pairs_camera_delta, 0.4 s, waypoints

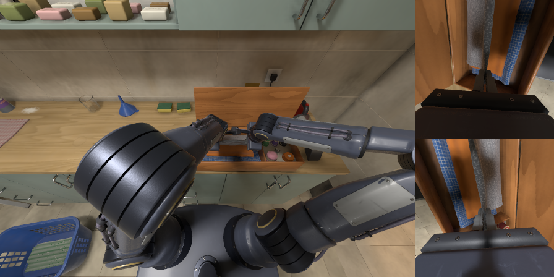R 189 14 658, 1 23 97, 6 -97 23, 5. L 25 16 660, 2 23 97, 1 97 -23, 5. Base. Head 0 53. Camera 651, 0 -61 -80

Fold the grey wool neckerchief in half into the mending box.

R: position x=+1 y=+26 z=+7 rotation rx=-3.4 ry=-0.5 rz=+0.3 grip=-1 | L: position x=+0 y=+24 z=+6 rotation rx=-3.7 ry=-0.3 rz=+0.3 grip=-1 | base forward=+0 left=+0 turn_left=+0.0
